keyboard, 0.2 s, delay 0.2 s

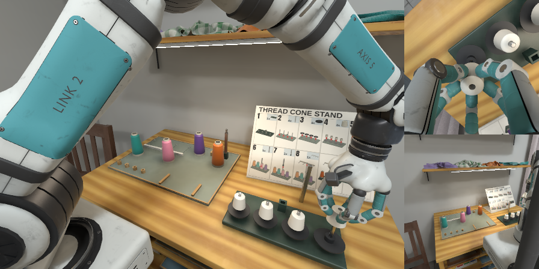R 306 349 313, -8 100 -3, 45 6 89, 29, tips 0 -21 146, 21 -6 146, 13 19 147, -14 19 147, -21 -7 146. Base. Camera 490, -1 42 91, 100 3 0

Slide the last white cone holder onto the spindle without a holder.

> f11 x15
